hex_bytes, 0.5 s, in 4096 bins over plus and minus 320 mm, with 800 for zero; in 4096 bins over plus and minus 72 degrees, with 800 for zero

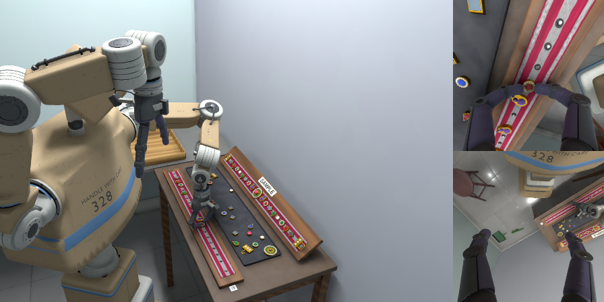R -156 407 711, 0 100 0, 22 0 98, 126, tips 0 -74 146, 0 74 147. L -75 925 1075, 0 100 0, -66 0 -75, 16, tips 0 17 130, 0 -15 130. Base. Camera 947, 1 49 87, 100 -2 0

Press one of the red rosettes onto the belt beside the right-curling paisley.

7FF7FB8018008008000008008008008008008008017FF80C800800800FE28007FA7F78008067F0800800800
